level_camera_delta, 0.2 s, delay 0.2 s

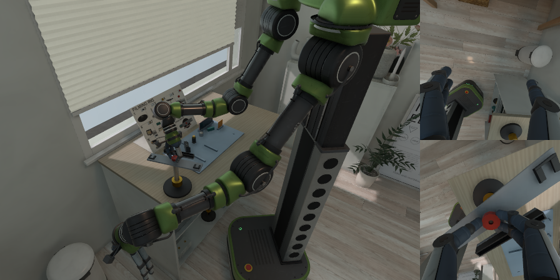R -160 792 905, 0 100 1, -64 0 77, 22, tips 0 -20 144, 12 19 145, -12 19 145. L -243 783 405, -9 100 -4, -84 -6 54, 126, tips 0 75 145, 12 -74 147, -12 -74 147. Base. Camera 1803, 1 60 80, 100 -1 0

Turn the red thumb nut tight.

R500499501500503500484t500533481i500475489m500474489 L500500500500500500500 B500500500
